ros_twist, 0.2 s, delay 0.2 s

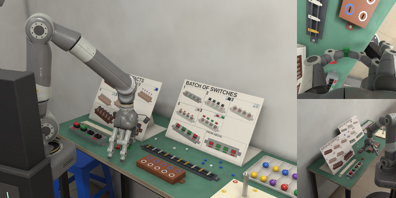R 254 -289 56, -2 0 -100, -100 5 2, 12, tips 0 -20 158, 30 102 173, 0 15 160, -30 101 173. Base. Camera -922 -872 760, 87 36 -35, 38 -93 -1

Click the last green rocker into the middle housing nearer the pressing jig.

twist: {linear: {x: 0.060, y: 0.142, z: 0.005}, angular: {x: 0.01, y: 0.00, z: 1.65}}
gripper: {position: 0.000}
thumb: {thumb_x: 0.000, thumb_y: 0.000, thumb_z: 0.000}
index: {index_x: 0.000, index_y: 0.000, index_z: 0.000}
middle: {middle_x: 0.000, middle_y: 0.000, middle_z: 0.000}
ring: {ring_x: 0.000, ring_y: 0.000, ring_z: 0.000}
cmd_vel: {linear: {x: 0.000, y: 0.000}, angular: {z: 0.00}}
